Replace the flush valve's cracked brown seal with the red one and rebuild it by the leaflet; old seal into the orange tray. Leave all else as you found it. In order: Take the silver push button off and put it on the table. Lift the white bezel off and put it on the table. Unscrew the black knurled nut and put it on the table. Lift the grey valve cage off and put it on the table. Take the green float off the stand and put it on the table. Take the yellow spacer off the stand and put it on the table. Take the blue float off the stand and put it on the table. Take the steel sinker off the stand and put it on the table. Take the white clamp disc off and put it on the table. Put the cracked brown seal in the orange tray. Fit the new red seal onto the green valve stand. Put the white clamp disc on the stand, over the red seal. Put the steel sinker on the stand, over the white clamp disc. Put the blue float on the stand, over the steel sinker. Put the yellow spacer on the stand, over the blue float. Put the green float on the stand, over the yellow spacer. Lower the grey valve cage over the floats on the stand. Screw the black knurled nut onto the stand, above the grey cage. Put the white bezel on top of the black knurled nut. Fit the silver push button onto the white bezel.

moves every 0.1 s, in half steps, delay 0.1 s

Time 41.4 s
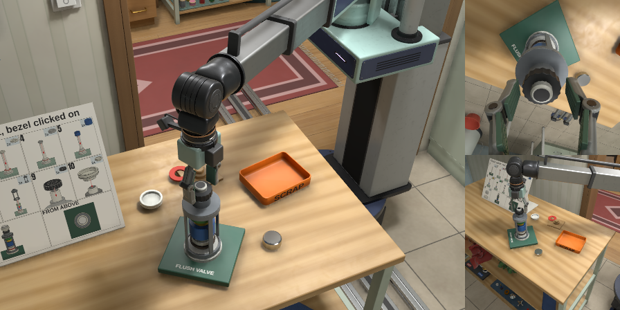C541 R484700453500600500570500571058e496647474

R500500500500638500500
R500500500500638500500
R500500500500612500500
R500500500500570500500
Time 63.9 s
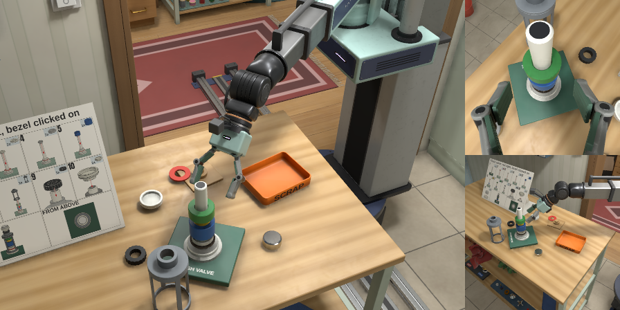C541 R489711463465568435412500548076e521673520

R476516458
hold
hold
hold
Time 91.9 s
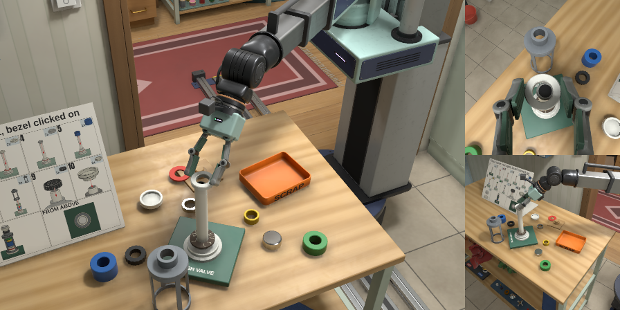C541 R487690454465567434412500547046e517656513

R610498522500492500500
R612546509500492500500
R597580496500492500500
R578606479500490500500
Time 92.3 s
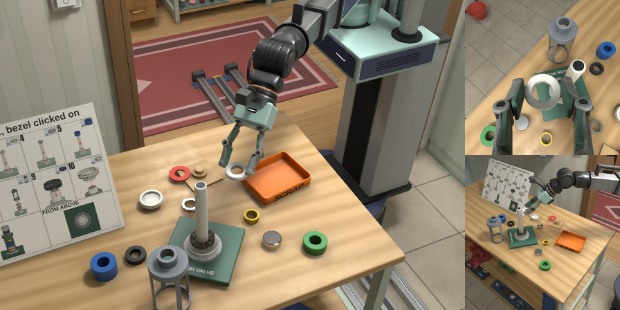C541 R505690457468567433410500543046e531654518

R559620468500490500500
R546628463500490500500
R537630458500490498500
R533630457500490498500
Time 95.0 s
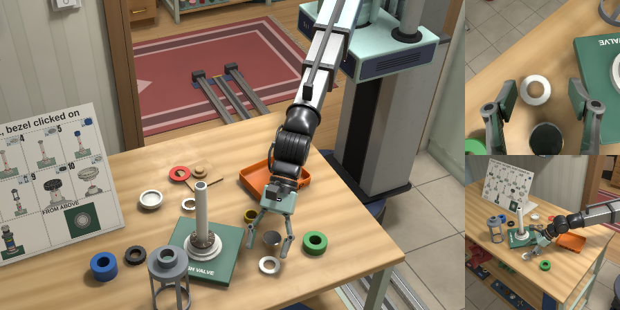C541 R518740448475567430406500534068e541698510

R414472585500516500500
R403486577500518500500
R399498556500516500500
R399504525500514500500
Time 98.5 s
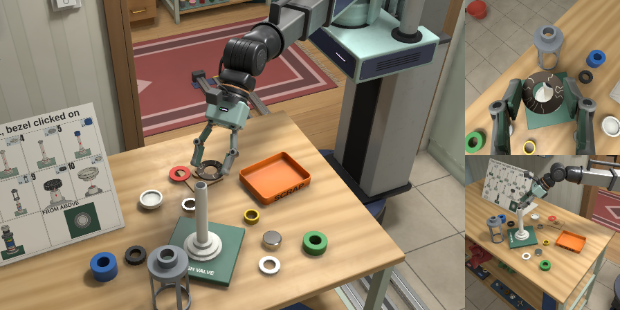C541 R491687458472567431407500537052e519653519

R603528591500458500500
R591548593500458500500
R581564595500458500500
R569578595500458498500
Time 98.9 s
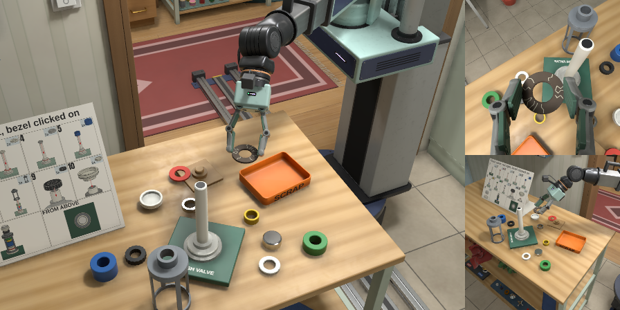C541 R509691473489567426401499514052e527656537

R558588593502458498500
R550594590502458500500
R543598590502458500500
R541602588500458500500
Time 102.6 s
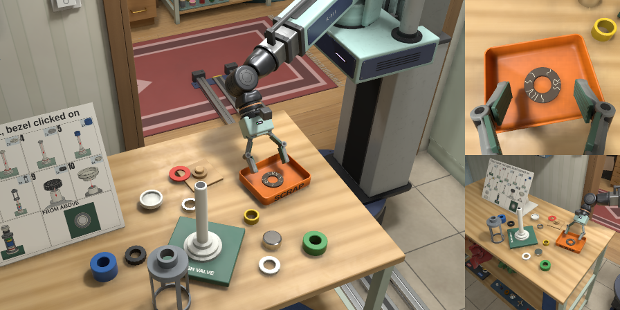C541 R524742515532567433410500457077e522698572

R425462522504566501500
R416482506506588501500
R414496496506598501500
R417502491506596501500
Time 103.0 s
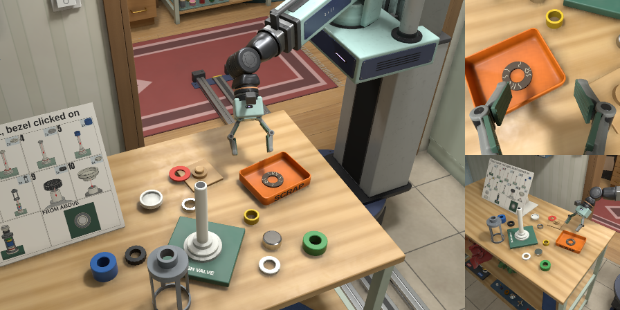C541 R511734520505569428400501493078e524690579

R425502490504590501500
R431502489504584499500
R435502490502580500500
R435502490502580500500
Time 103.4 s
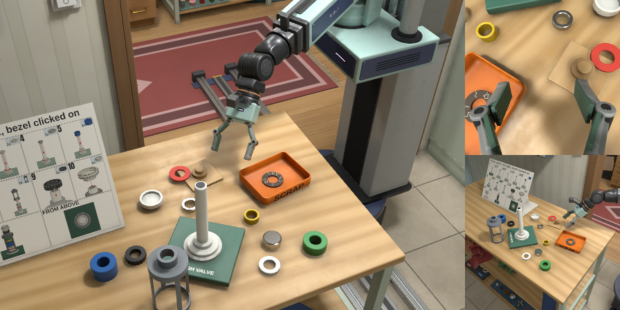C541 R500735519473572436408501539078e530690575

R435502490504580499500
R431502491504584499500
R425504492504592497500
R425504492502594498500
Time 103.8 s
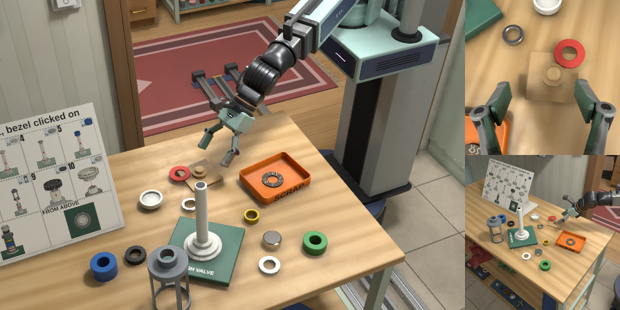C541 R487735517446574460441500581078e532689563

R436504494502584498500
R452502495502564498500
R473500497502536500500
hold
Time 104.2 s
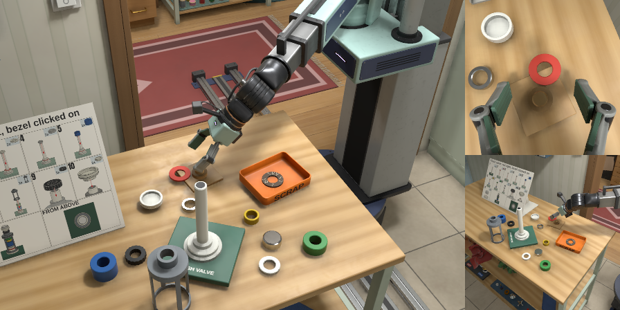C541 R477736516436576489484501599078e527690545

hold
R500502500500502500500
hold
hold
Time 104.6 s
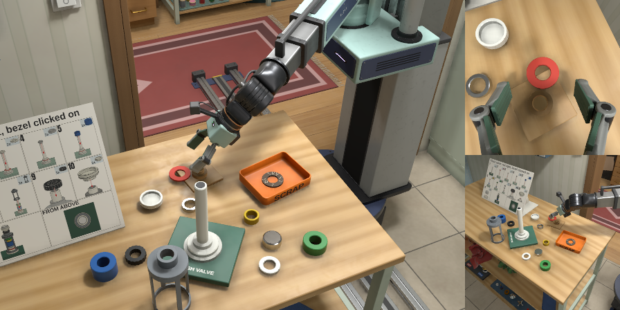C541 R476736516435575492488500599078e526690542

R487510498
R475524497
R458538496
R454546494
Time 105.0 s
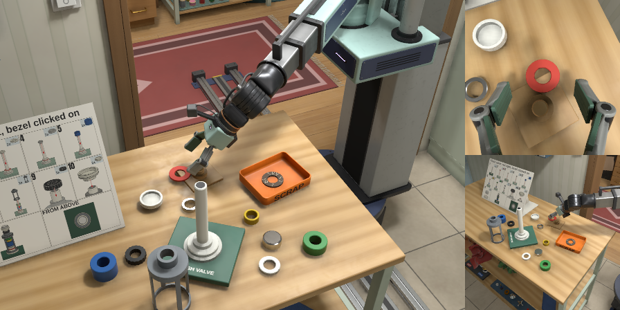C541 R473738516435575492488500599078e524691542

R460546495
R471542497
R484526499
R494514499
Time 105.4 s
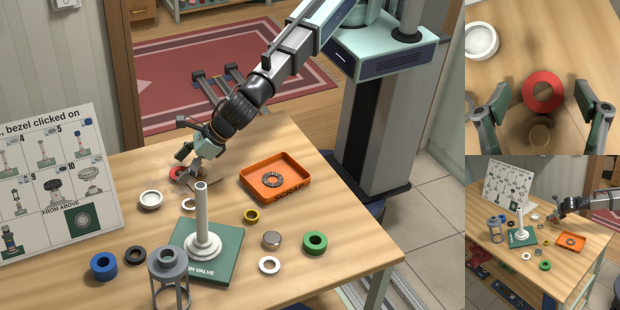C541 R467746515435575492488500599078e518698540

hold
hold
R500500500500500500468
hold
hold
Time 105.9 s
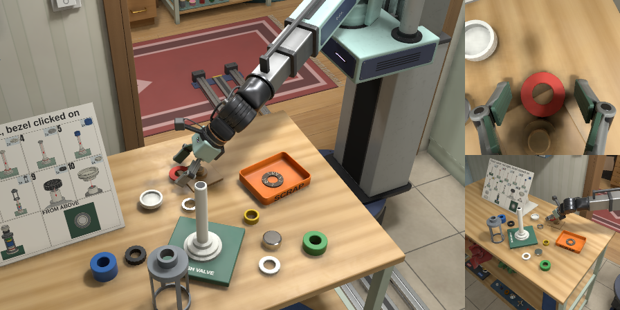C541 R466747515435575492488500599078e517699540

hold
hold
hold
R500500500500500500493
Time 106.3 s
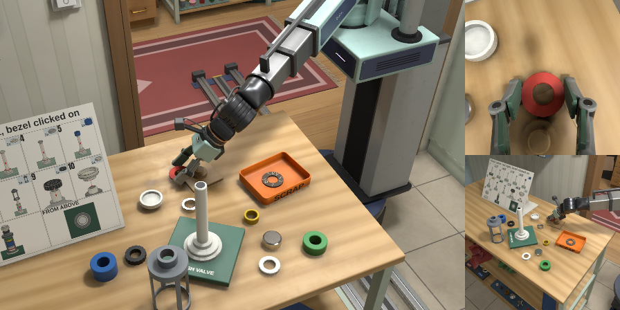C541 R466747515435575492488500599052e517699540

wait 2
R500478500
R502454500
R502420498
R502398491500496500500
R509388472500486500500
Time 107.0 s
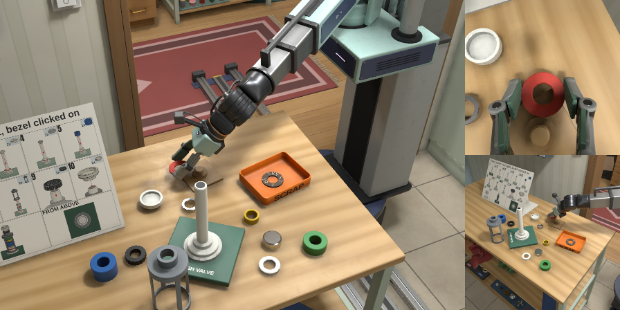C541 R466742515435576492488500599052e517693540

R515388448500472500500
R519394429500462500500
R522398421500456502500
R523400416498454502500
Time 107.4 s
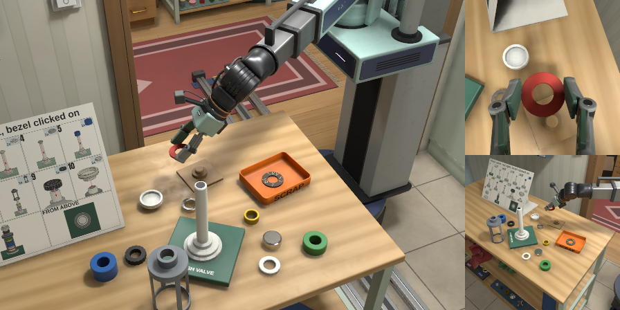C541 R469721508437576484475500597052e518677538

R524402414498454500500
R526404410498454500500
R527410405500454500500
R528418399500452500500
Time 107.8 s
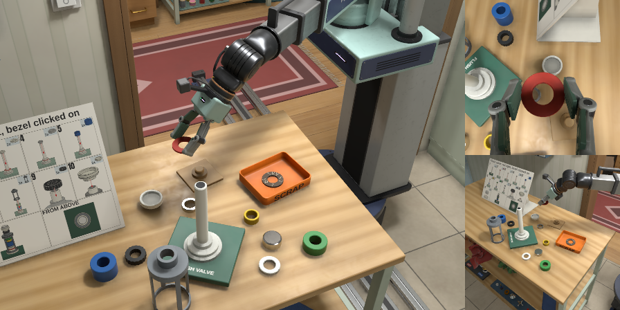C541 R473704493443576467450500586052e518663533

R529428395500452500500
R530442387498454500500
R530458380498454500500
R530480380498456500500
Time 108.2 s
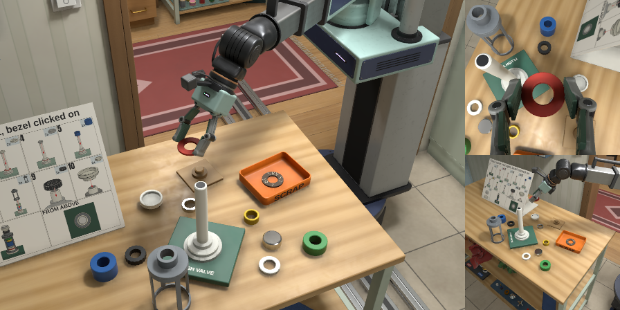C541 R477692478453576454430500571052e516651523

R528502389500460500500
R521522417500472500500
R514532444
R507526472
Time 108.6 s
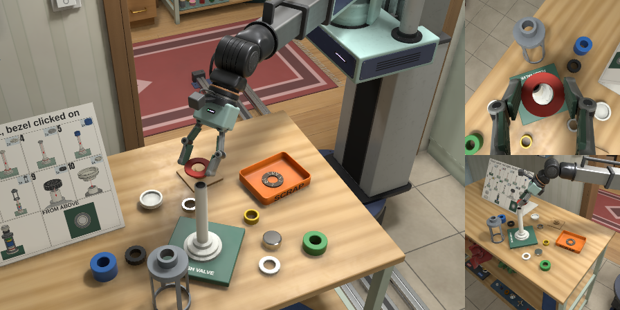C541 R483689456467576444413499550052e514650510

hold
hold
hold
R500508502
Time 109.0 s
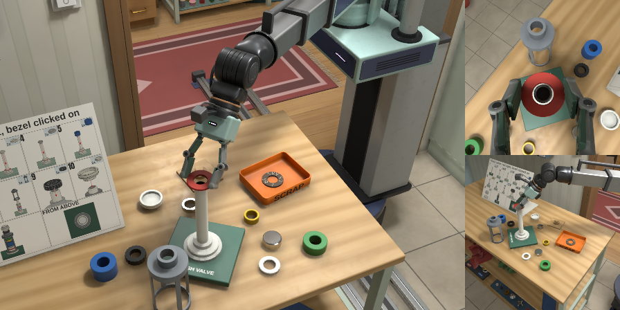C541 R484693452468575443412500548052e514653507

R500516502
R502524502
R500530500
R500540500
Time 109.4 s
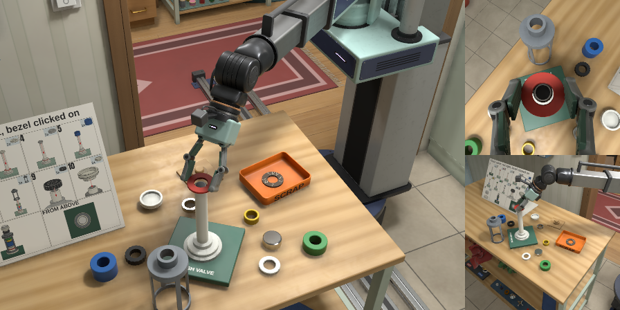C541 R484695453468575443412500548052e514655507

R500556502
R500582502
R502606502502498498500
R500610502
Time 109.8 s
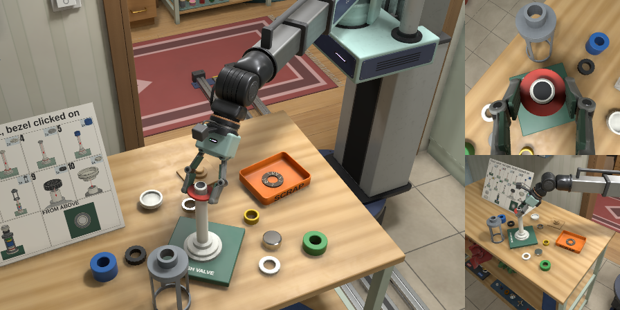C541 R484706452468575442412500548051e514662507

R500610502
R502612502
R502606502
R502588502
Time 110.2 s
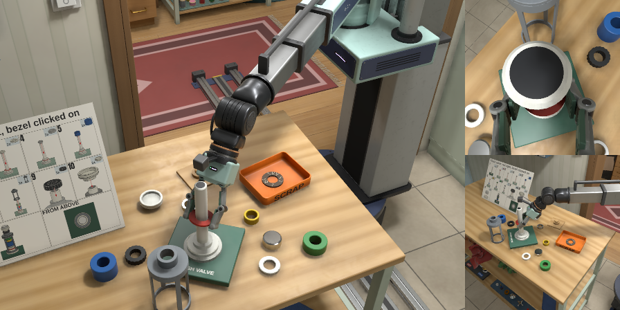C541 R484725453469575442412500547051e514679508

R502568502
R500542502
R500522502
hold
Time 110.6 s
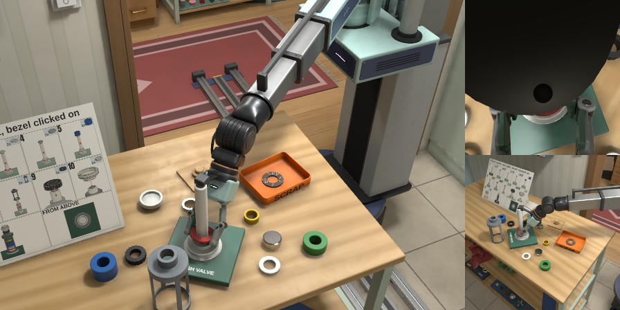C541 R484736453468575442412500547051e514690508

R502502502
hold
hold
hold
R500500500
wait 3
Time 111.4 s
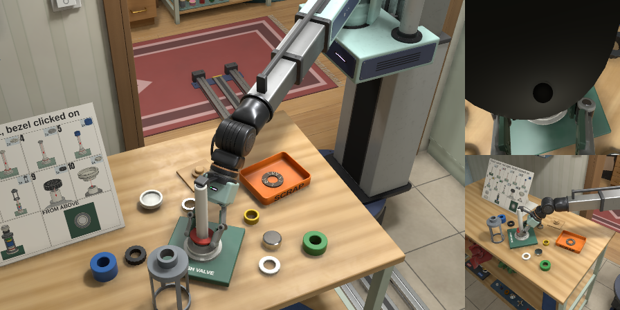C541 R484737453469575442412500547051e513692507

R500498500500500500523
hold
hold
hold
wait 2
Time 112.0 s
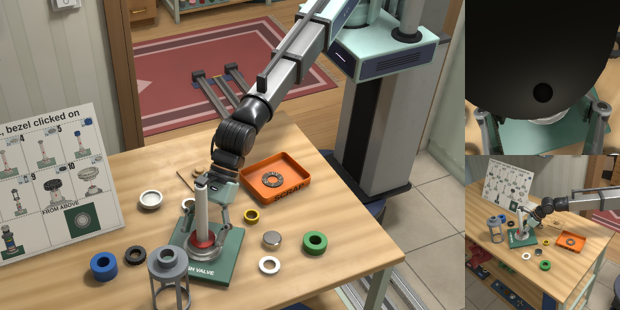C541 R484737453469575442412500547074e513691507

R500500502
R509500515
R518498533
R537498554
R554496569
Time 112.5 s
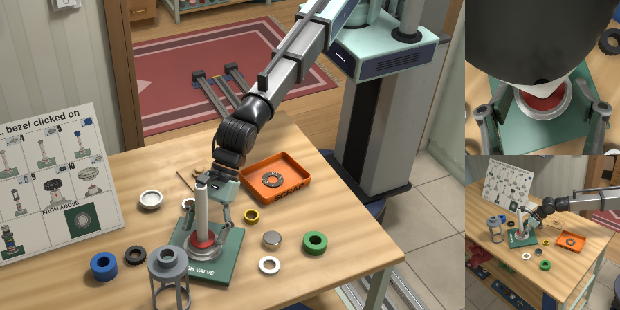C541 R485737455469575442412500547074e515691509

R577494553496496501500
R596488523494490503496
R608490488491486504500
R611492465491484504500
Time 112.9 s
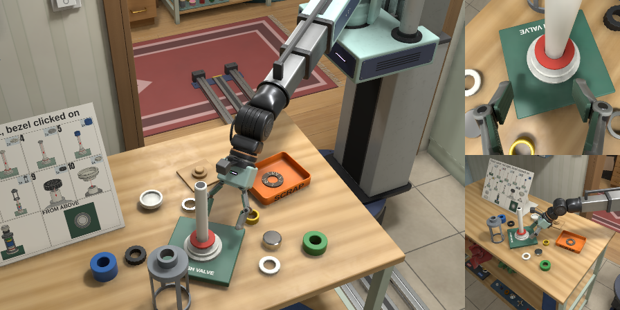C541 R497736464470574440411500545074e525691520

R607498451489482504500
R600502447489482504500
R581506454491486504500
R562506464493490503500
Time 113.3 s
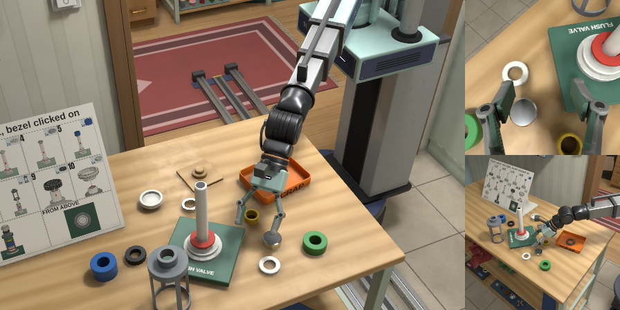C541 R516735457474569433407500536070e539692518

R536504477496494501500
R518502488
hold
hold
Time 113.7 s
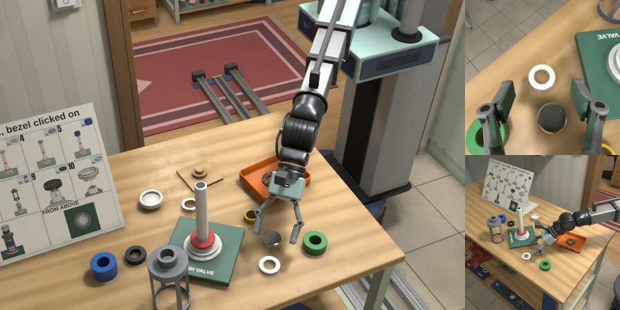C541 R524736452476567430405500532070e545694515

hold
hold
R496512489
R492524477
R487540464
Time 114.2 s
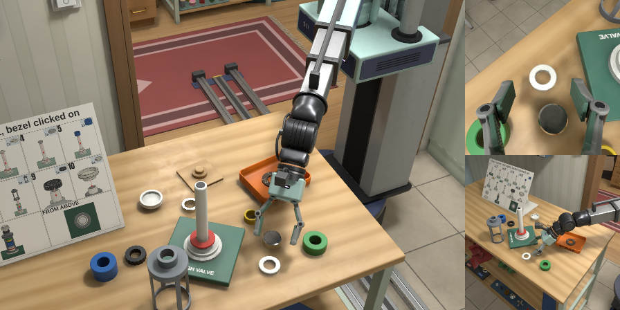C541 R524737451476567430405500532070e545694515

R486548460
R489546465
R491540475
R495526487
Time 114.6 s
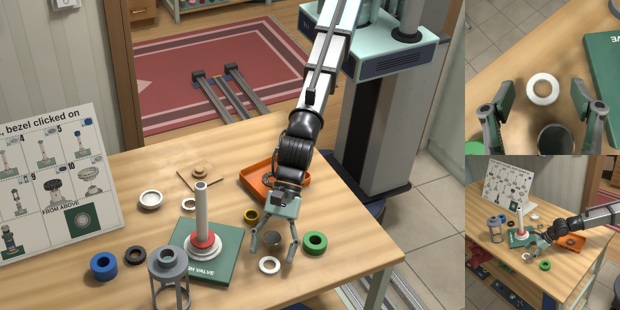C541 R522744445476567430405500532070e543701509

R499514494
hold
hold
R500500500500500500468
hold
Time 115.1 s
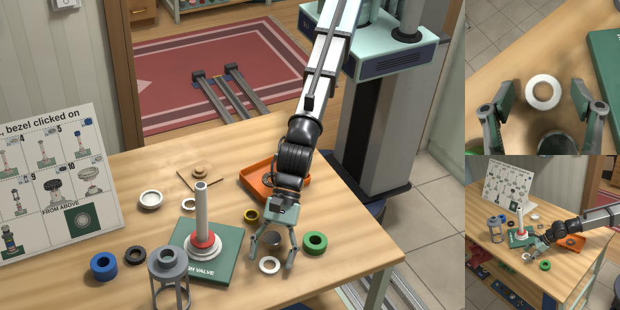C541 R521747443476567430405500532070e542704507

hold
hold
hold
hold
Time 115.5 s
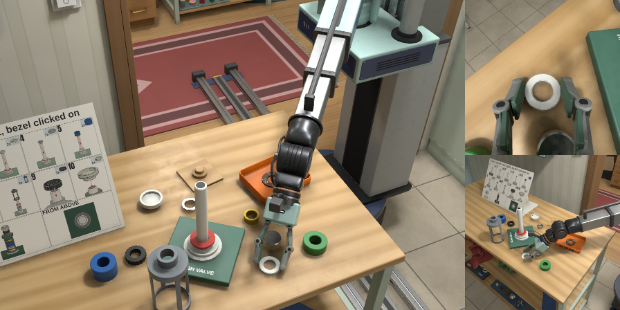C541 R521747443476567430405500532046e542704507

R500488500500500500491
R500468500
R495440507
R489416516500502500500
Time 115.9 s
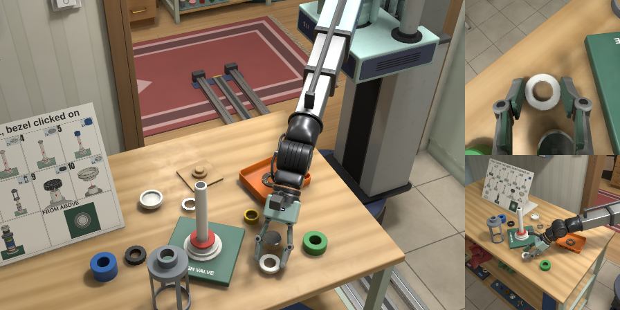C541 R521744443476567430405500532046e542702507

R482396526500504500500
R478386533500508500500
R474380535500508500500
R473380538498510500500
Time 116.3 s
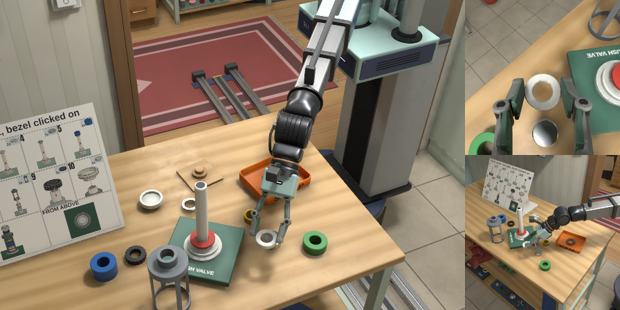C541 R518726448475567430406500535046e541688510

R471380538498510500500
R466380537498510500500
R457384532500508500500
R446388528500508502500
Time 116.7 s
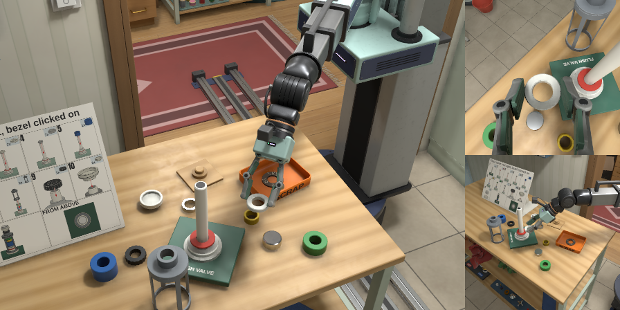C541 R513705455471567432408501540046e539670516

R430400517500508502500
R412418506500510500500
R397446491500510500500
R392480480500508500500
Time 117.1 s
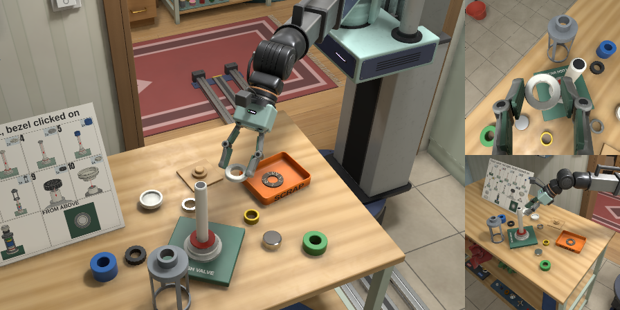C541 R502690457468567433410500544046e531655518

R408508477500506500500
R434528482
R463528489
R485520495
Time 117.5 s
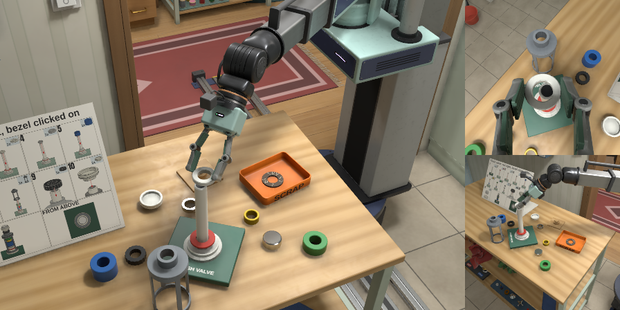C541 R485690454465567435412500547046e518654513

R496508499
hold
hold
R500506500
R500514500
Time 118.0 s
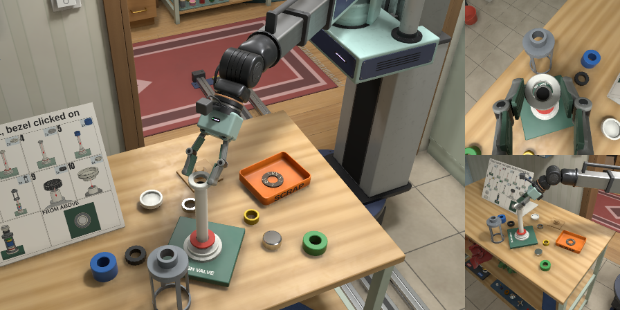C541 R484691453465567435412500547046e516656512

R500522500
R500530500
R500540500
R500554500
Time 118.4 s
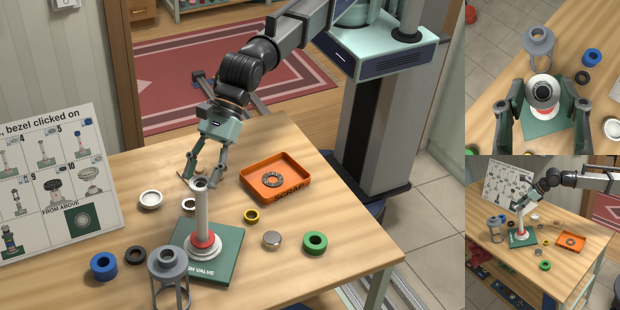C541 R484694453465567435412500547046e516659512

R500574500
R500590500
R500604500
R500608500
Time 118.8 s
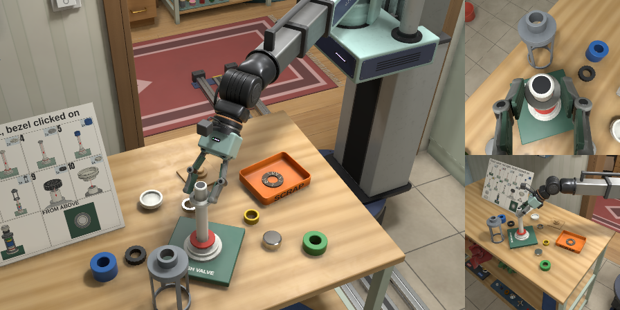C541 R484706453465567435412500547046e516669512

R500608500
R500602500
R500586500500500500500
R500566500
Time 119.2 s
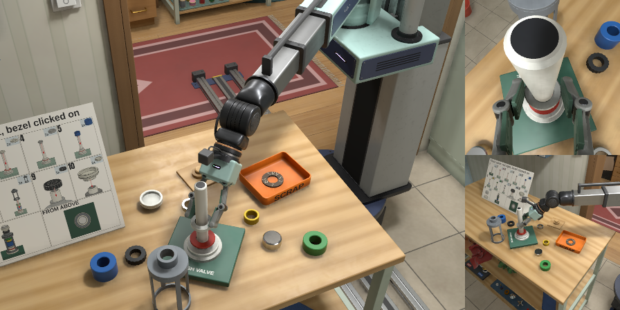C541 R484725453465567435412500547046e516685512

R500540500
R500522500
hold
hold
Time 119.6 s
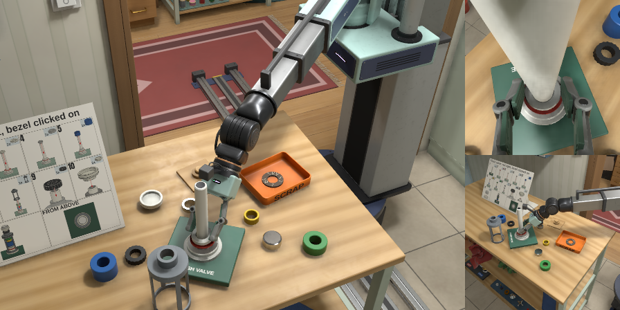C541 R484733453465567434412500547046e516692512

hold
R500502500500500500520
hold
hold
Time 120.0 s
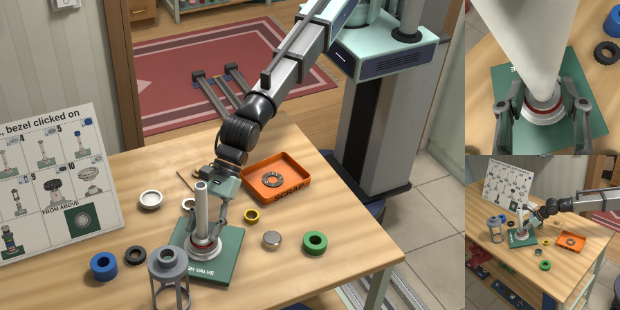C541 R484734453465567434412500547046e516693512

hold
hold
hold
R503500504
R509500517
